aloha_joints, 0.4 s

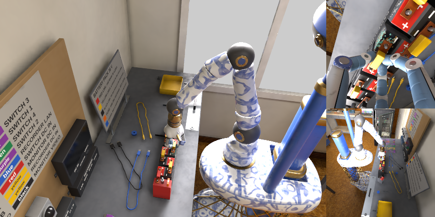R joints 38 13 40 135 -14 36 13, 367 -9 125, -1 0 -100, 100 -1 -1, 9, tips 0 -17 147, 7 7 143, -6 8 144. Torso joints 557. Base. Camera 304 771 1075, 11 -73 -67, -99 -16 2
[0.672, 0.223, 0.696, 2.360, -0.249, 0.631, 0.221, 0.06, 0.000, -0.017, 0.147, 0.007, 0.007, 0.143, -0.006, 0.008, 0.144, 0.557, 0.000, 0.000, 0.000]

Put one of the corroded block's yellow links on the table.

[0.703, 0.133, 0.738, 2.288, -0.134, 0.766, 0.132, 0.00, 0.000, -0.004, 0.140, -0.001, -0.001, 0.138, 0.003, -0.002, 0.137, 0.557, 0.000, 0.000, 0.000]
